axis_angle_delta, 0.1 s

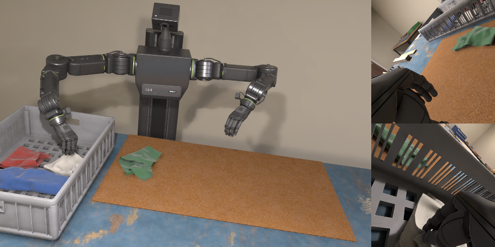R 567 -350 45, 3 3 -100, 64 77 4, 0, tips 12 31 106, 18 41 105, 3 41 105, -11 38 102, -24 40 92. L 507 290 148, 10 -10 -99, -70 70 -14, 40, tips 13 -13 104, 17 -65 105, 4 -66 105, -11 -66 102, -23 -67 91. Base. Camera 1892 -55 807, -90 10 -41, 6 99 10

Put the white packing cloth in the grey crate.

right position: -0.4 0.6 -0.9; rotation: -0.28 0.21 -0.94 3.4; thumb: 0.1 1.2 -0.4; index: -0.1 -0.5 -0.1; middle: 0.0 -0.2 -0.1; ring: 0.0 0.0 0.0; little: 0.0 0.1 0.0
left position: 0.0 0.0 0.0; rotation: -0.99 0.16 0.03 0.1; gripper: 4.0; thumb: 0.0 0.0 0.0; index: 0.0 0.0 0.0; middle: 0.0 0.0 0.0; ring: 0.0 0.0 0.0; little: 0.0 0.0 0.0
base: 0.0 0.0 0.0
